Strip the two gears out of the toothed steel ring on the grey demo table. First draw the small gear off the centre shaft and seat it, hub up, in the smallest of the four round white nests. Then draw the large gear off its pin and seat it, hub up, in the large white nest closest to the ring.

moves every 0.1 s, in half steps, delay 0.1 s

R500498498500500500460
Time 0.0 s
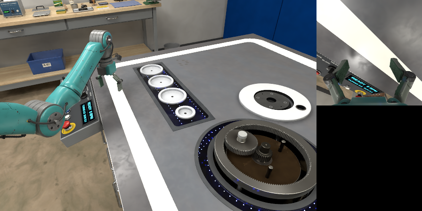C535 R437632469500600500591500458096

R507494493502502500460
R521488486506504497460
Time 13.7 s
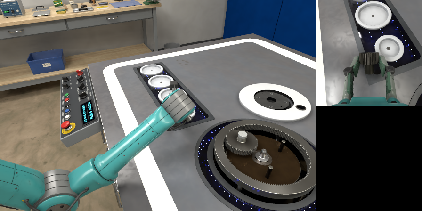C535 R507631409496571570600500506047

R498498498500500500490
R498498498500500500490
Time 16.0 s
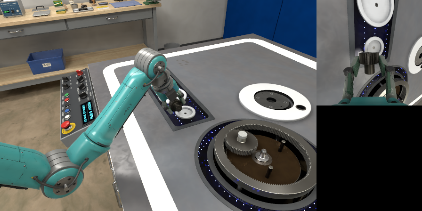C535 R511618412537588529576453544047

R511492513462480464500
R512492515460480464500
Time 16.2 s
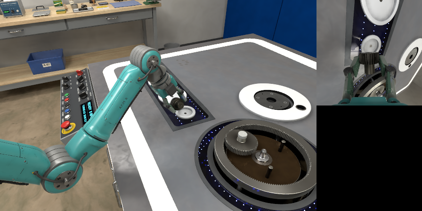C535 R513618414548586519566451557047

R512492515460478464500
R510494515460478466500
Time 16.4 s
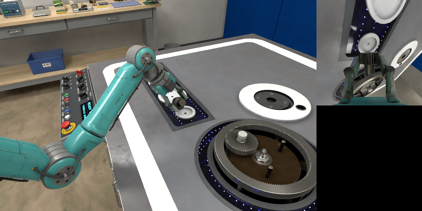C535 R514618415557581510555453569047

R509496513458480466500
R509498513458480466500
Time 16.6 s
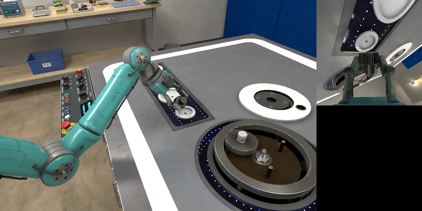C535 R516618417566575503543459580047

R509502513456480469500
R509506511456482469500
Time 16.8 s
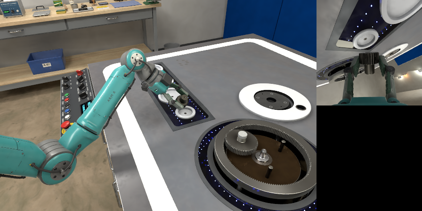C535 R517618418575567496533468589047

R507508509456482471500
R505510508459484472500
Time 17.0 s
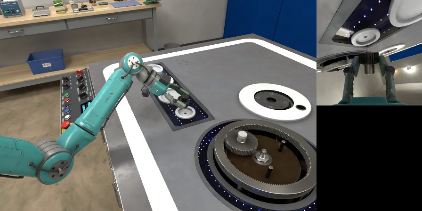C535 R518619419580559492526478594047

R505512506463486476500
R502520504478490484500
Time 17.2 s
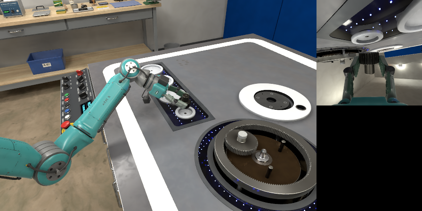C535 R519620420587547488517494598047

R500522502
R500512500
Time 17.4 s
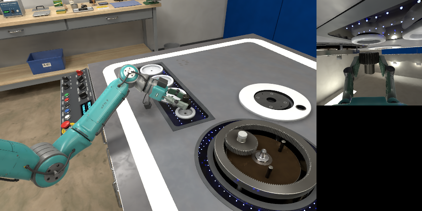C535 R519623421590543487514500599047

R500500498500500500500
R498496498
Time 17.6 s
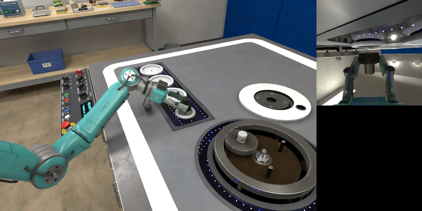C535 R519624421590542488514500599047

hold
hold
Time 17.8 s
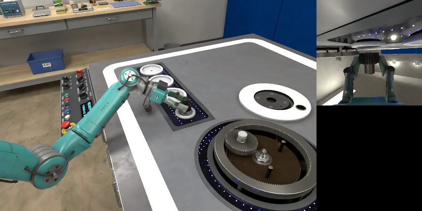C535 R519624421590543488514500599047

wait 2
R500494498
hold
R500496498
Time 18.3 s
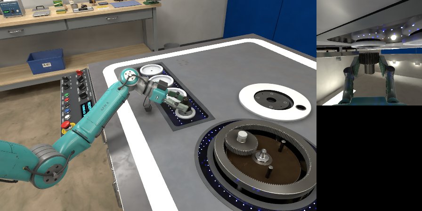C535 R519624421590543488514500599047

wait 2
R498498498
R498502498
